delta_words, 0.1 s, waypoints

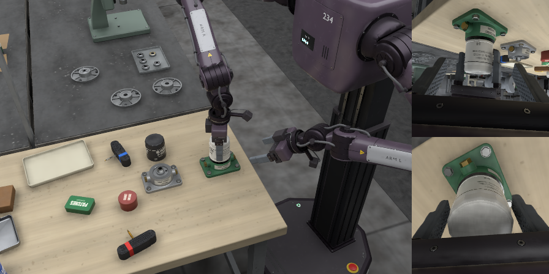R 19 977 1054, 0 100 0, -6 0 -100, 82. L 143 927 984, -71 59 39, -48 0 -88, 88. Base. Camera 1859, -2 66 75, 100 3 0

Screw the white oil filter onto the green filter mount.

R right 0 cw 1 close 40 L away 1 B500500501
